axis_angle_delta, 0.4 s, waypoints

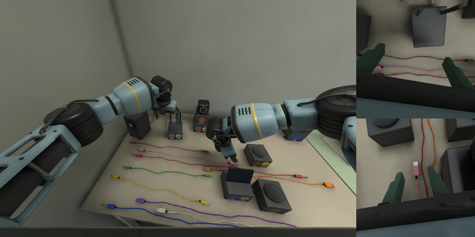R 437 -262 91, -3 -57 -82, -100 4 1, 45. L 613 60 167, 14 -5 -99, -29 -96 1, 110. Base. Head 0 40. Camera 116 0 589, 76 0 -64, 0 -100 0

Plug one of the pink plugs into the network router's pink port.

right position: -0.1 -1.5 -3.0; rotation: -0.06 0.00 -1.00 6.9
left position: 0.0 0.0 0.1; rotation: -0.18 -0.94 -0.30 0.1
base: 0.0 0.0 0.0
